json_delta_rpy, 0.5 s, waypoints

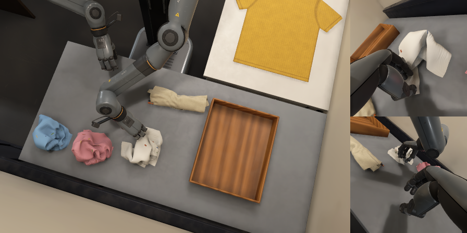R 359 -44 105, 9 16 -98, 93 34 14, 32, tips 17 22 124, 26 71 125, 6 71 124, -15 71 121. L 618 124 37, 0 0 -100, -32 -95 0, 22, tips 17 -28 123, 25 -66 124, 6 -67 124, -14 -65 121. Base. Camera 721 349 1165, -19 -6 -98, -30 95 0

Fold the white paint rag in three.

{"right": {"position": {"x": 0.1, "y": 0.2, "z": 0.0}, "grip": 0.33, "thumb": {"thumb_x": -0.1, "thumb_y": -0.4, "thumb_z": 0.0}, "index": {"index_x": 0.0, "index_y": 0.8, "index_z": 0.0}, "middle": {"middle_x": 0.0, "middle_y": -0.2, "middle_z": 0.0}, "ring": {"ring_x": -0.2, "ring_y": -0.3, "ring_z": 0.3}}, "left": {"position": {"x": 0.5, "y": -1.2, "z": -20.1}, "rotation": {"roll": 0.5, "pitch": 0.0, "yaw": 0.9}, "grip": 0.27, "thumb": {"thumb_x": 0.0, "thumb_y": 2.1, "thumb_z": 0.4}, "index": {"index_x": 0.1, "index_y": -2.2, "index_z": 0.5}, "middle": {"middle_x": 0.0, "middle_y": -1.6, "middle_z": 0.5}, "ring": {"ring_x": -0.1, "ring_y": -2.6, "ring_z": 0.2}}, "base": {"forward": 0.2, "left": 0.0, "turn_left": 0.0}}
